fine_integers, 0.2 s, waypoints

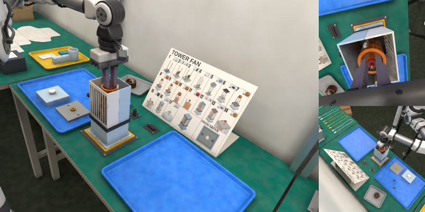R 536 -101 232, 1 0 -100, -98 21 -1, 17. Base. Camera 36 -550 607, 74 38 -56, 52 -84 13
53575,-10101,23210,-19668,24407,-91,1654,0,0,0

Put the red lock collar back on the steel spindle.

53577,-10104,23310,-19663,24412,-47,46,-14,8,0
